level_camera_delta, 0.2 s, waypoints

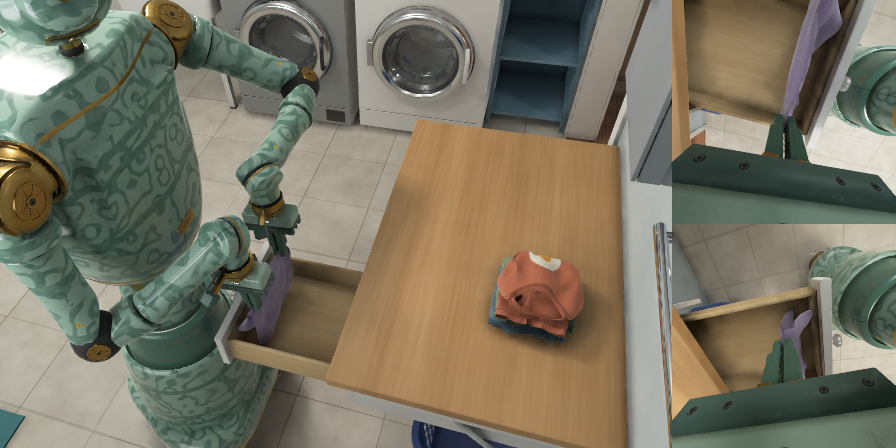R -228 948 670, 9 100 3, -96 8 28, 3. L -185 946 810, 6 99 -8, -96 9 28, 4. Base. Camera 1790, -5 73 68, 100 6 0

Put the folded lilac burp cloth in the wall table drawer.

R502510500500500500497 L503510499500500500496 B500500500
